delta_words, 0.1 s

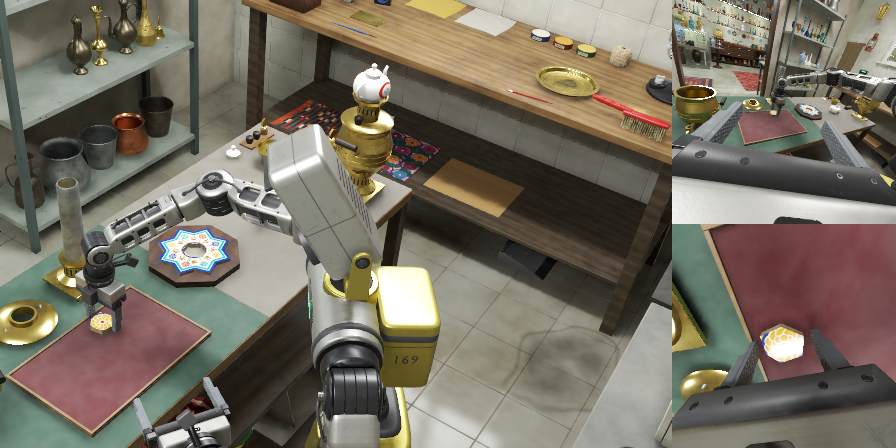R -410 1427 1451, 0 100 0, 84 0 -54, 72. L -168 1124 969, -45 7 89, 89 -2 45, 110. Base. Camera 1461, 6 60 79, 100 -9 0

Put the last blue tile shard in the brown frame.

R close 40 L right 0 B500500500
